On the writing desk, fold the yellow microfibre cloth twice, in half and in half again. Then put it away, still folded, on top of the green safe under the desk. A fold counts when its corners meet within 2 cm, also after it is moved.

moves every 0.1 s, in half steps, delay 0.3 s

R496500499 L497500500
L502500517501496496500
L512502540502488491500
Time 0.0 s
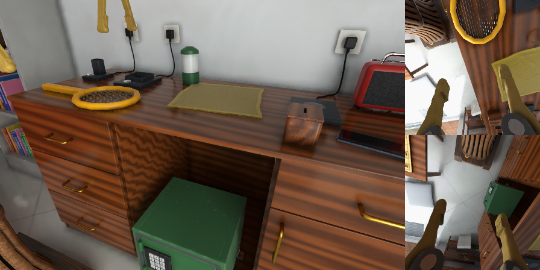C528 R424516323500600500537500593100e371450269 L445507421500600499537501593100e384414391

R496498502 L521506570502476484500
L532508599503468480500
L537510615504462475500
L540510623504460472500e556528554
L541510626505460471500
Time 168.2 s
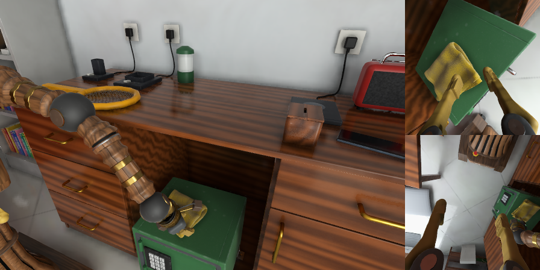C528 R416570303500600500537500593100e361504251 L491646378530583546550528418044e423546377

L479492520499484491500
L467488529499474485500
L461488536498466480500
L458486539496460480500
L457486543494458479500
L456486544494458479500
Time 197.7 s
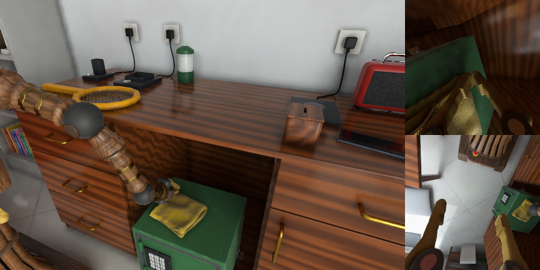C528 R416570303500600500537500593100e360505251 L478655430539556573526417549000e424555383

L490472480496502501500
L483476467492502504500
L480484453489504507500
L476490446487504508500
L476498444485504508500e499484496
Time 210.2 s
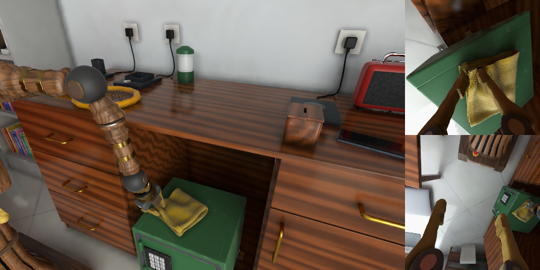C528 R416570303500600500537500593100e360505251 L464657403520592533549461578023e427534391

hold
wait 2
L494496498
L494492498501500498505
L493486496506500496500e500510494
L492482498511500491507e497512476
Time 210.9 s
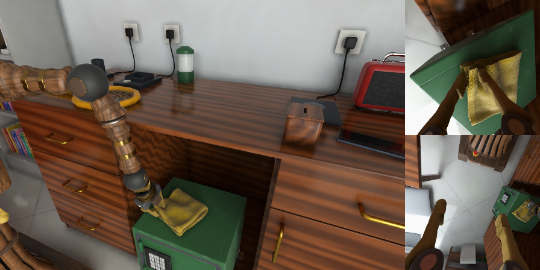C528 R416570303500600500537500593100e360505251 L464657403519593531550464579023e427533393

L494474498519500487500
L494466498521500486500
L493460496522500484500
L492458493521500486500
L492468493
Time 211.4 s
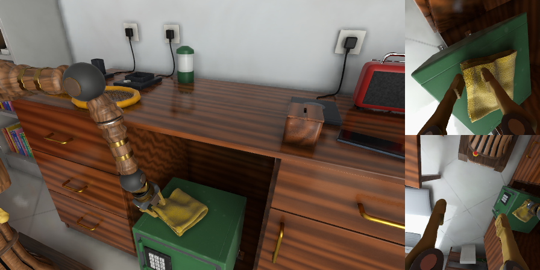C528 R416570303500600500537500593100e360505251 L463655402522591536548458577034e426532388

L495482496508500494503
hold
hold
L496498501
hold
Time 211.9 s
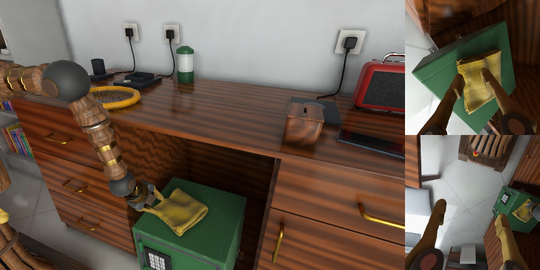C528 R416570303500600500537500593100e360505251 L463648401529583547544445571035e423528378

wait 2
L501502504505500497495
L506506508508498494484
L511512512513494492500
L514514515516490490486
L515518513516492490500
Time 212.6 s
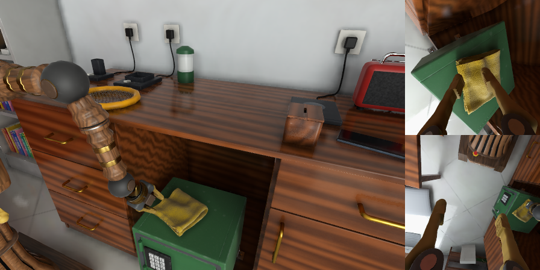C528 R416570303500600500537500593100e360505251 L463648401530582549543443570024e423530377

L511518512515492492496
L506520508511496493500
L501520504508498494495
L500518506506500496500
L499516508
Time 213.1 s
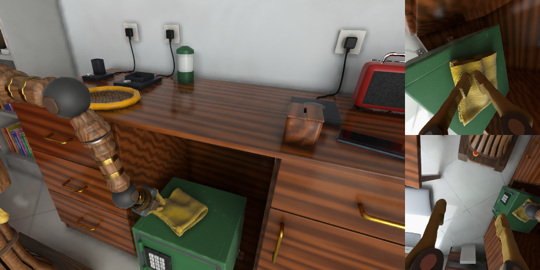C528 R416570303500600500537500593100e360505251 L466652404531575558536434566004e423537376

L503512516505500497500
L507506523
L512502529505500497500
L510500533505502497500
L511498531506502496500
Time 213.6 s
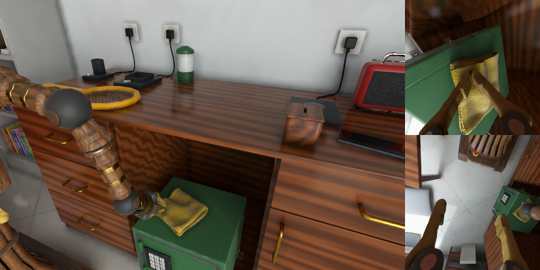C528 R416570303500600500537500593100e360505251 L467656405533572562534430563000e422543375

L511498531
L510498533504500495500
L510498533505500497500
L510498533506500496500e506530525
L510498533506500496500
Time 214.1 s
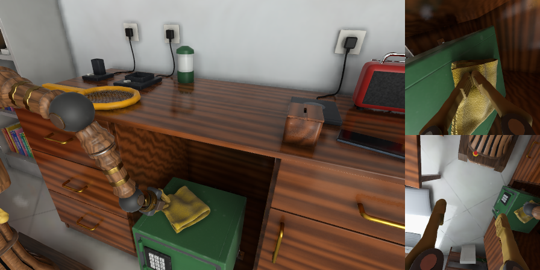C528 R416570303500600500537500593100e360505251 L470656412534569564533427561000e423546376

L511498531506500496500
L511496531508500496500
L510496528
L507498523505500497500
L503498516
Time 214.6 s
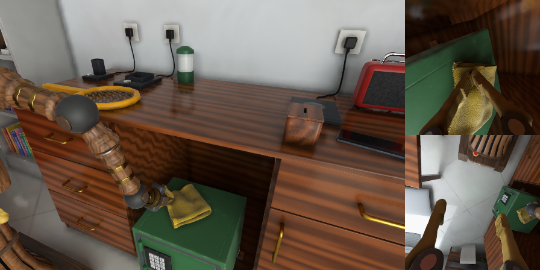C528 R416570303500600500537500593100e360505251 L473656418536565567531424558000e424548379

hold
hold
hold
L496492501
L496486501
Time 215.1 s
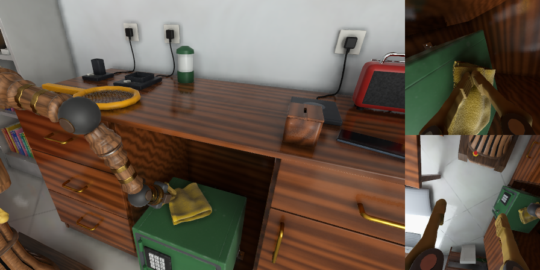C528 R416570303500600500537500593100e360505251 L475656422536563569530422556000e424550381

L496478499
L496472499
L495468496498502499500
L494466494497504501500
L490466484495506503500
L488464477492510504500
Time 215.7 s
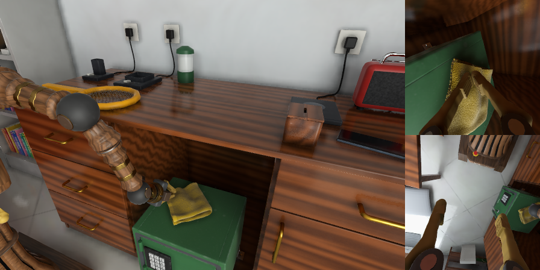C528 R416570303500600500537500593100e360505251 L475653422536563568530422556000e424548380

L487468477492510504500
L488472479492510504500
L489482488
L494490494e506502515
hold
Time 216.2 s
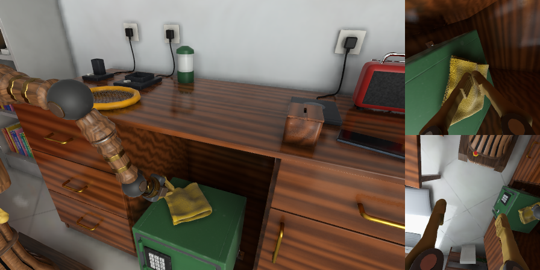C528 R416570303500600500537500593100e360505251 L473646418539567564534426557000e423539377

hold
hold
hold
L498506508502498501500
L498516514504494499500
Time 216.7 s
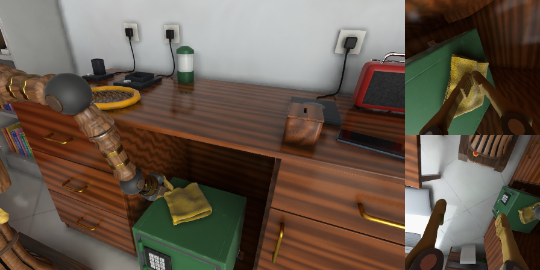C528 R416570303500600500537500593100e360505251 L473645417539568562536427558000e423535377

L498528520505492497500
L498534525508490496500
L498536525508492494500
L497534522506494496500
L497528516503496497500
L497522510
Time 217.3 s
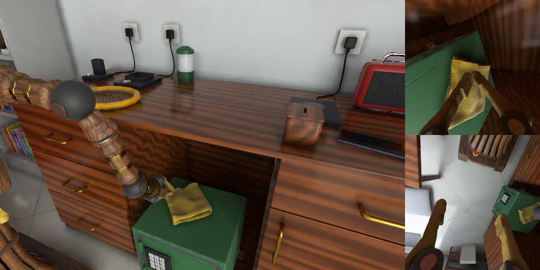C528 R416570303500600500537500593100e360505251 L473649419537566565533425557000e424541379

L497518503
L494514500
L492508491
L489502482497500501500
L485500470
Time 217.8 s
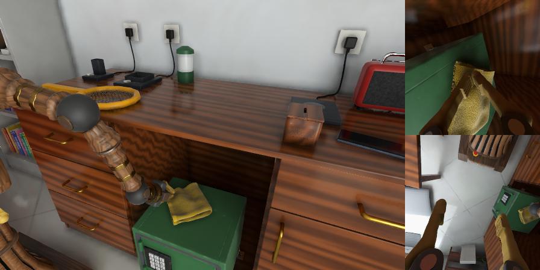C528 R416570303500600500537500593100e360505251 L473655422536563568530423556000e424549380

L483498463495500503500
L482498458493500502500
L485498455492500504500
L488498454492500504500
L490498455492500504500
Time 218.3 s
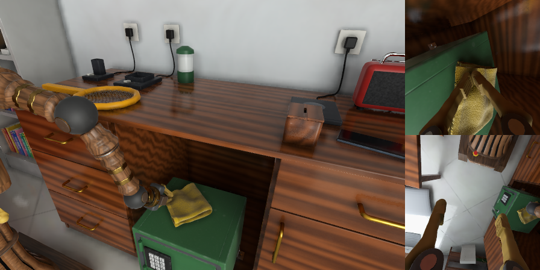C528 R416570303500600500537500593100e360505251 L471656418535565568530424557000e423549378

L494498454
L497498453493500502500e501514504
L503498453495502503500e503518511
L506498456495500503500e501518511
L508498463495500503500e503524511
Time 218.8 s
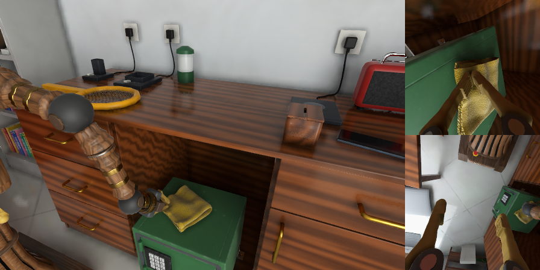C528 R416570303500600500537500593100e360505251 L470656409534569564532427561000e422546375

L507498471
L504498482
hold
L499498497
hold
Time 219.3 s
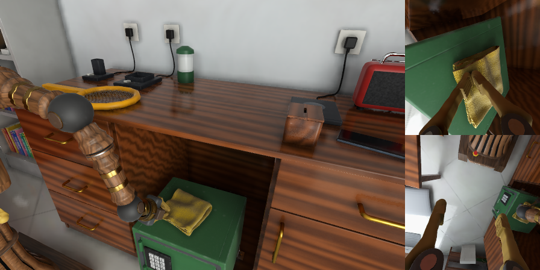C528 R416570303500600500537500593100e360505251 L471656400532572562533430563000e422546376

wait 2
L501498492497504501500
L506498483495506503500
L516498471490508505500
L524498466490508505500
L529498463487510506500
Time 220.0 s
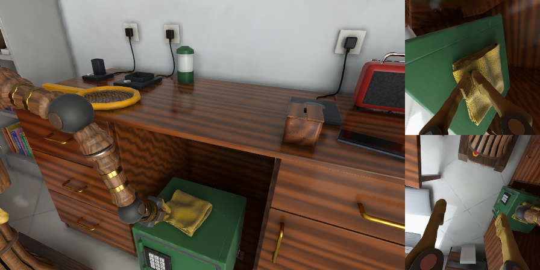C528 R416570303500600500537500593100e360505251 L472656398532572561534431564000e422547376

L532498466490510505500
L535498469490510505500
L536498474490508505500
L538498475492508506500
L539496477492508506500
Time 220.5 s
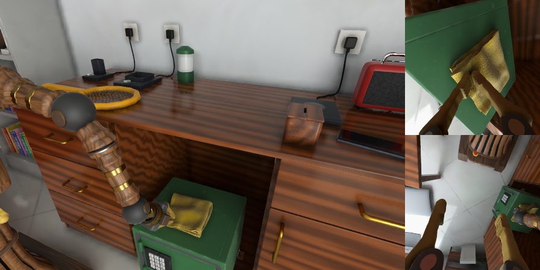C528 R416570303500600500537500593100e360505251 L477656392533577554541437566000e423547378

L541496478492508504500
L540496480492506504500
L540496481493506502500
L537496483494506504500
L532494485
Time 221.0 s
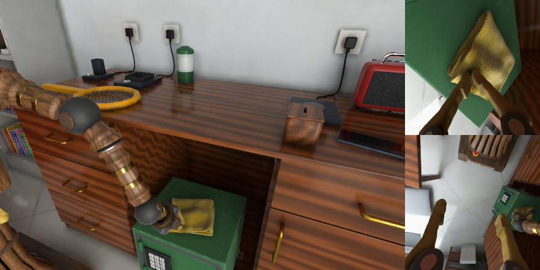C528 R416570303500600500537500593100e360505251 L486657386532582548547443567000e424551381

L520492490497504503500
L505492497497502501500
hold
hold
hold
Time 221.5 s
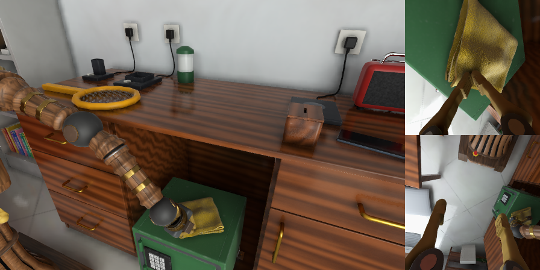C528 R416570303500600500537500593100e360505251 L496657382531584544551446567000e422562383

hold
L487488502499504497500
L491478503497504495500
L490470505498506493500
L487462506502508492500
L477458512508514490500
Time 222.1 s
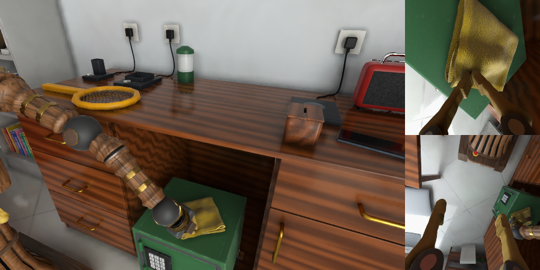C528 R416570303500600500537500593100e360505251 L496657382531585543551447568000e422563383

L467452517513522485510e504432482
L456452526516530482508
L450458532519534481510
L442470542519534481500
Re511516504 L436482555517534480507e469486433
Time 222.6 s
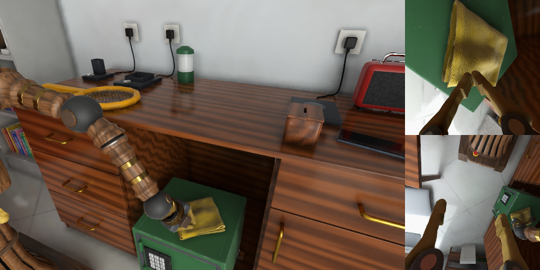C528 R416570303500600500537500593100e360505251 L494650383539581543553442562000e425548382

L433494564514532482500
L431506570512532483506
L433518569509530484500
L440526562506528487505
L460532544503520490500
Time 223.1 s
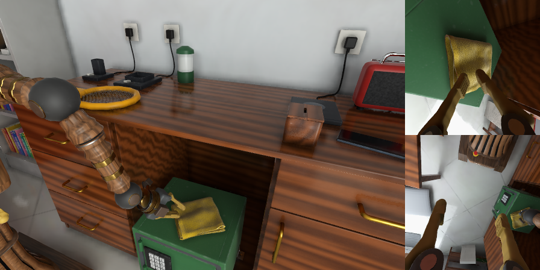C528 R416570303500600500537500593100e361505251 L484645392561569540557428540015e419536369

L482532528502512494500
L497528516
L503522509
L505512504
L501506503500500500503
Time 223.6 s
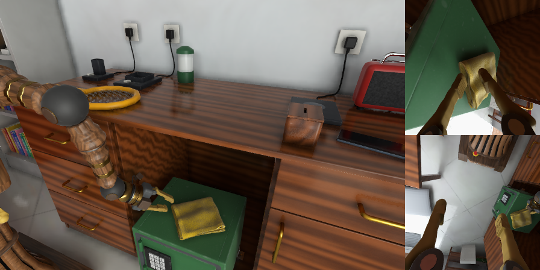C528 R416570303500600500537500593100e360505251 L474651403573561531556421526026e422543374

hold
hold
hold
hold
hold
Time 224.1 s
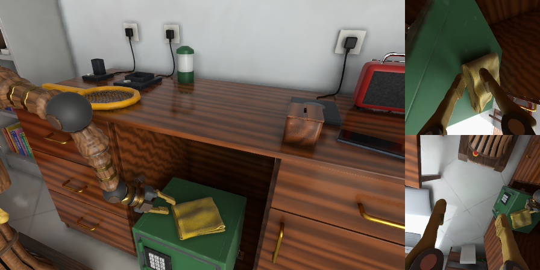C528 R416570303500600500537500593100e360505251 L474654404573561531556421526029e422545375

L502504501502500494500
L504508499506500489497
L508510501507500485500
L510506503508500484500
L513502506
L513500506
L514500509
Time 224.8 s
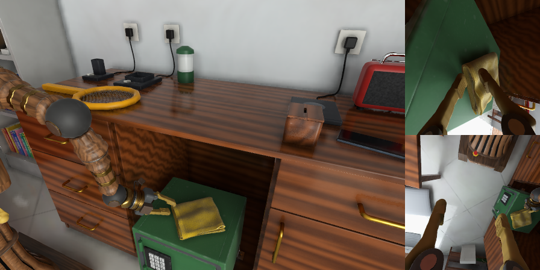C528 R416570303500600500537500593100e360505251 L476655404576556532551417523026e421549374

L512500508501500498497
L508498507
L505496504500500500492
L503496503
L501496503
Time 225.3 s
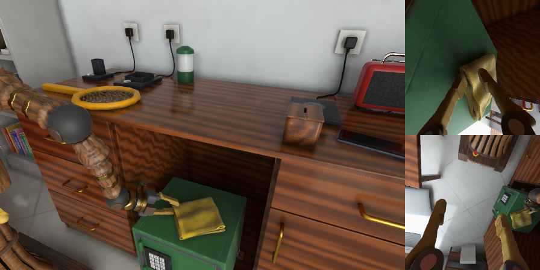C528 R416570303500600500537500593100e360505251 L479656405578553533548415522023e421553374

L499496502
hold
hold
hold
L499498502
L501498503501500498493
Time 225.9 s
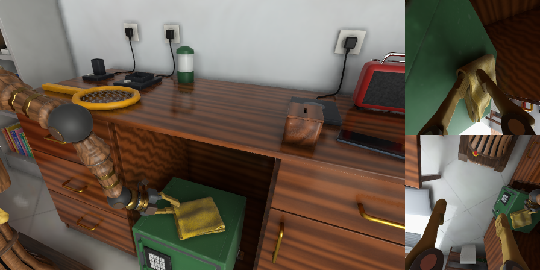C528 R416570303500600500537500593100e360505251 L480655405578553533548415522017e421552375

L501500503
L499500504500500500495
L497500501
L496500501
L496500501
hold
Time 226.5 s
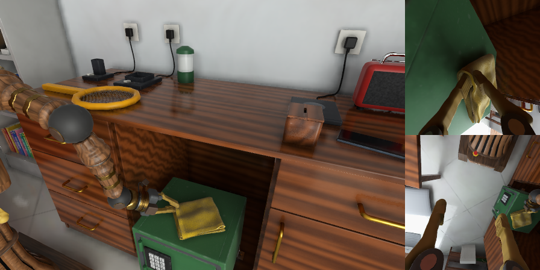C528 R416570303500600500537500593100e360505251 L480656405578552533548415522004e421553375

hold
hold
hold
hold
hold
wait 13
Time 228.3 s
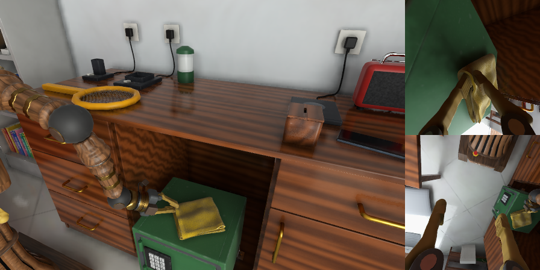C528 R416570303500600500537500593100e360505251 L480656405578553533548415522004e421553375

hold
hold
hold
hold
hold
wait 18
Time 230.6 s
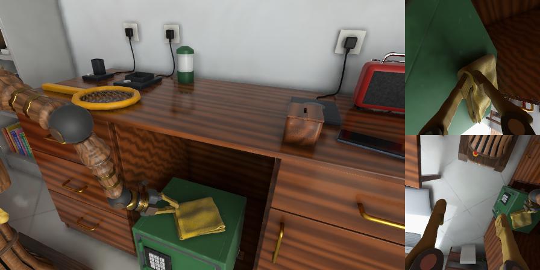C528 R416570303500600500537500593100e360505251 L480656405578553533548415522004e421553375

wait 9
L497494503
L496492505
L495490509
L496490511
L496492513
L496496513
L494498511
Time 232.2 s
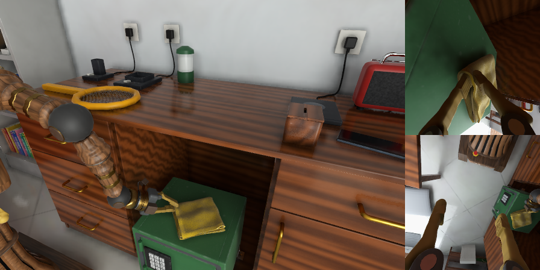C528 R416570303500600500537500593100e360505251 L479655406578553533548415522004e421552375

hold
hold
hold
L497492501
L499488502
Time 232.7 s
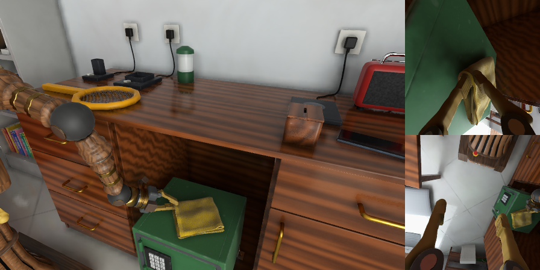C528 R416570303500600500537500593100e360505251 L479655408578553533548415522004e422552376

L501482503
L501478503
L503476503
L503474503
L501482504
hold
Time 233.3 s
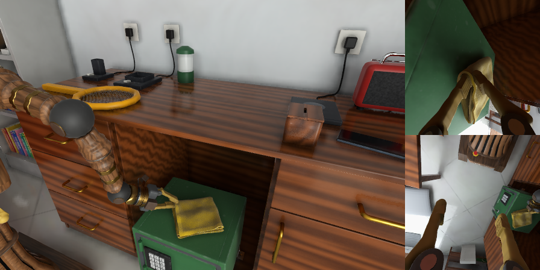C528 R416570303500600500537500593100e360505251 L479652408578553533548415522004e422550376

hold
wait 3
L499496502
L499494502501500498505
hold
L497494503500500500506
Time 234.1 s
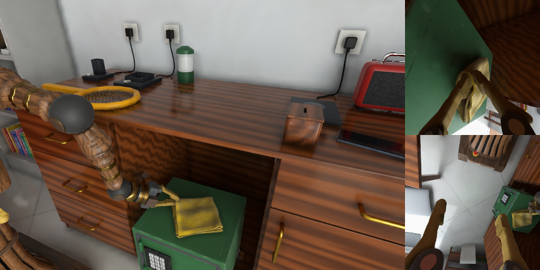C528 R416570303500600500537500593100e360505251 L480650408578553533548415522004e422547376

L492496504
L491498503
L489498503
L491498503
hold
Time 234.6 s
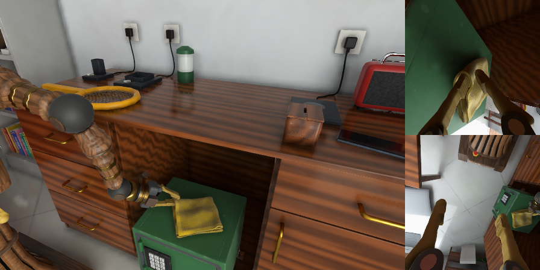C528 R416570303500600500537500593100e360505251 L480649408578553533548415522013e422547376

hold
hold
L497500501501500498497
L498502499
L498502499500500500496
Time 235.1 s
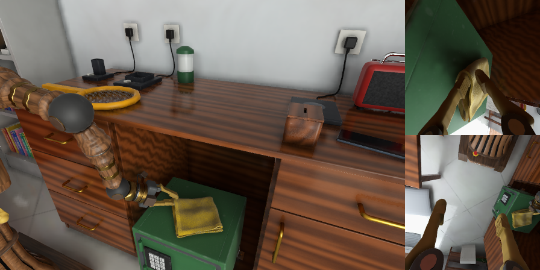C528 R416570303500600500537500593100e360505251 L479649409578553533548415522013e422546376

L498502499
hold
L497498501
hold
L497496501500500500495
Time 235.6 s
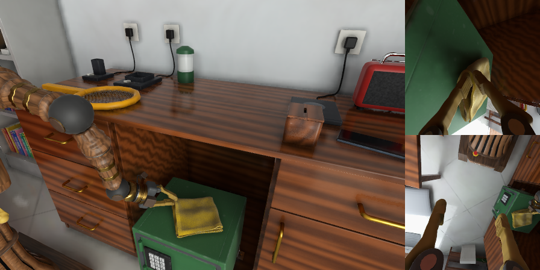C528 R416570303500600500537500593100e360505251 L479650408578553533548415522004e422547376

hold
hold
L497498501
L497500503501498498500
L496504505501494498500
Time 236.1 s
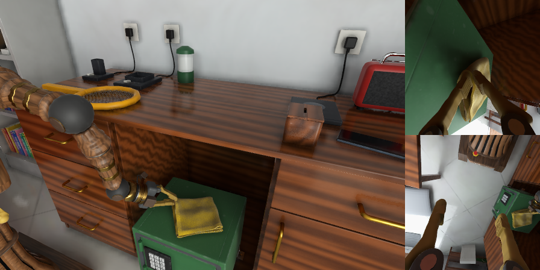C528 R416570303500600500537500593100e360505251 L479650408578553533548415522002e422547376

L495508509500490500500
L492510512500488500500
L491512514500486500500
L491512514500484500500
L492510512500486500500
L493506508
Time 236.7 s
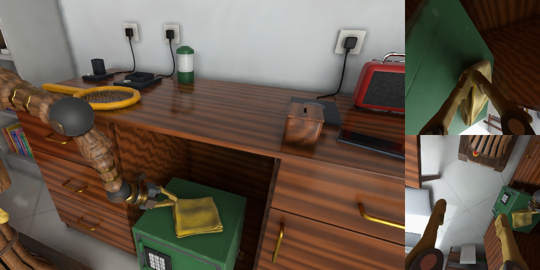C528 R416570303500600500537500593100e360505251 L478652410577552537546415524002e422549376

hold
hold
hold
hold
hold
hold
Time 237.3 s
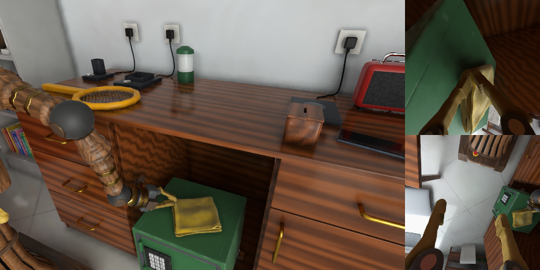C528 R416570303500600500537500593100e360505251 L477654411574552542545415528002e422551376

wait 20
L496502505500496500500
L496508507500492500500
L495514509500488500500
L493516508500488500500
L494514506
L496510505
L499502504
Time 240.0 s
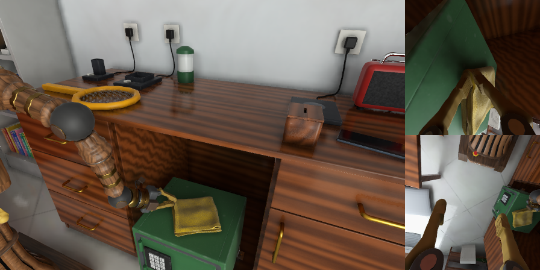C528 R416570303500600500537500593100e360505251 L477655412572552546543415530002e422552376

L499498502500500500510
L500492500500500500507
L498492499500500500508
L492492498500498500500
L485492495500496500509
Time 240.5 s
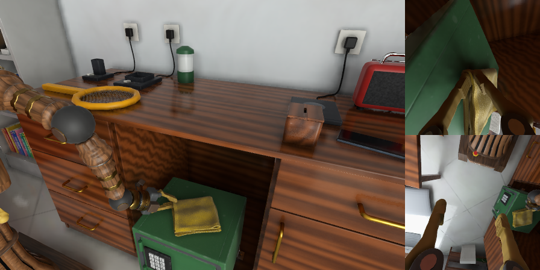C528 R416570303500600500537500593100e360505251 L477657413571553547543415531012e421554376

L479492493500494500500
L477492493500494500500
L483494494
hold
hold
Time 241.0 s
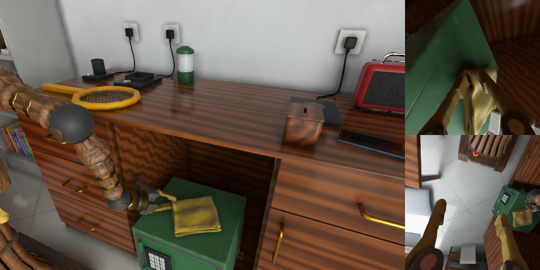C528 R416570303500600500537500593100e360505251 L475656412569553549542415532020e421553375

hold
L494492498497494501500
L493486496497488503503
L492476491494480506500
L493466489493474508507
L494454485490470511500
